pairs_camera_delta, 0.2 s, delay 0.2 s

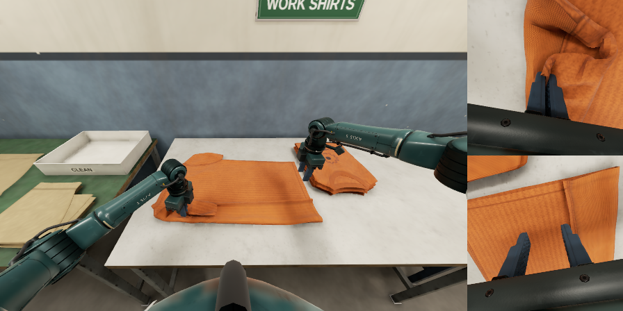R 286 74 636, 0 79 61, 1 61 -79, 43. L -192 221 603, -2 83 55, 21 -53 82, 3. Base. Head 0 38. Camera 1373, 0 -79 -61

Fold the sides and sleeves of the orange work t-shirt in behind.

L: position x=+1 y=-22 z=-6 rotation rx=+1.0 ry=+1.1 rz=+0.2 grip=-3 | base forward=+0 left=+0 turn_left=+0.0
